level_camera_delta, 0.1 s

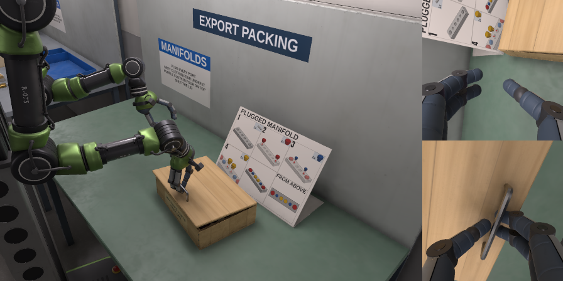R -95 728 855, -6 100 -4, -55 -7 -83, 4, tips 0 -11 145, 12 11 148, -12 10 146. L -158 618 1110, 70 71 4, -59 61 -53, 26, tips 0 22 146, 12 -21 146, -12 -22 146. Base. Camera 871, 0 54 84, 100 -1 0

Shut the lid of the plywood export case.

R500502500500500500498t500500500i500494497 L500500500500500500499t500500500i500499501m500500500 B500500500
